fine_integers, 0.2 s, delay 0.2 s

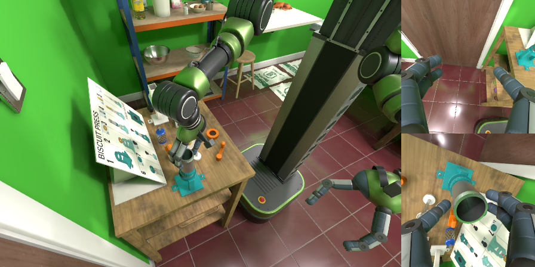R 604 6 177, 21 6 -98, 93 29 22, 55, tips 0 -37 146, 12 36 147, -12 36 147. L 437 355 242, 81 -9 -57, -11 -99 0, 82, tips 0 50 146, 12 -49 147, -12 -49 147. Base. Camera 743 302 662, -36 -55 -76, -85 53 1
60439,632,17680,17780,24068,2637,5514,0,-3666,14569,1151,3562,14706,-1152,3554,14677,43737,35487,24249,27365,-1538,14235,8180,0,5006,14571,1151,-4884,14703,-1152,-4884,14703,0,0,0

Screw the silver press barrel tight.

60405,542,17724,2900,30878,3251,5578,0,-3676,14590,1151,3597,14710,-1151,3612,14681,43723,35476,24257,27381,-1551,14231,8246,0,5035,14570,1151,-4921,14702,-1151,-4921,14702,11,-15,-1
